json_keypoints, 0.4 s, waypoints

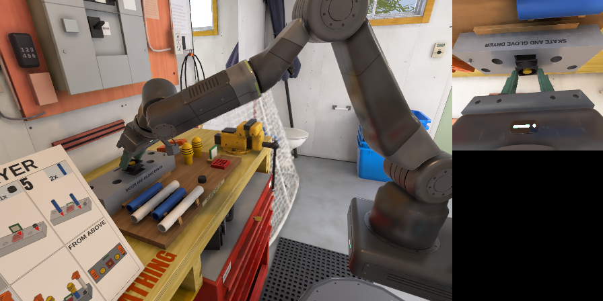R 731 213 103, 62 -4 -78, 0 100 -5, 41. Base. Camera 244 637 376, 39 -83 -39, -91 -41 -3
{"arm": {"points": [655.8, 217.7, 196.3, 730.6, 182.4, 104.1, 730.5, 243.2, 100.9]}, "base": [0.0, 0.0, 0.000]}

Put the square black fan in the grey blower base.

{"arm": {"points": [654.9, 215.0, 196.3, 729.6, 184.6, 103.9, 729.5, 235.6, 101.2]}, "base": [0.6, 0.4, 0.000]}
